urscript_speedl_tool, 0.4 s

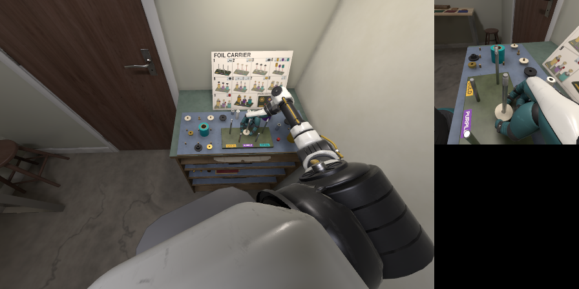R 155 631 460, -26 83 -49, -88 0 48, 18, tips 16 24 125, 15 70 125, 6 44 68, -10 41 60, -21 41 54. Base. Camera 672, 0 86 52, 100 0 0

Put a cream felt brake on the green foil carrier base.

speedl(in_tool([0.020, 0.003, -0.032, 0.00, 0.00, 0.00]), a=5)
rq_move(192)
set_thumb([-0.001, -0.022, 0.002])
set_index([-0.002, 0.025, 0.003])
set_middle([0.000, 0.000, 0.000])
set_ring([0.000, 0.000, 0.000])
set_little([0.000, 0.000, 0.000])
set_base([0.000, 0.000, 0.000])
